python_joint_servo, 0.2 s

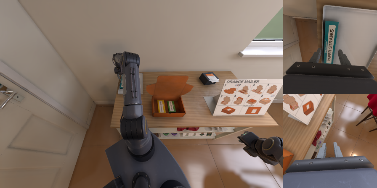R joints -58 27 -52 115 -11 23 21, 488 -148 206, 47 -2 -88, -5 -100 0, 24. L joints 55 46 -36 56 24 64 -27, 230 752 64, 0 0 -100, 84 -55 0, 57. Torso joints 471. Base. Head 57 53. Camera 12 64 727, 32 50 -80, 84 -54 0
right.servo_j([-1.019, 0.478, -0.903, 2.005, -0.189, 0.407, 0.372])
right.gripper.move(0.024)
left.servo_j([0.959, 0.809, -0.637, 0.977, 0.411, 1.122, -0.478])
left.gripper.move(0.057)
torso.move(0.471)
base.move(0.000, 0.000, 0.000)
head.move(0.997, 0.928)

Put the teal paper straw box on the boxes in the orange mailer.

right.servo_j([-1.020, 0.479, -0.903, 2.004, -0.189, 0.408, 0.372])
left.servo_j([0.966, 0.829, -0.630, 0.979, 0.416, 1.099, -0.480])
head.move(0.996, 0.928)
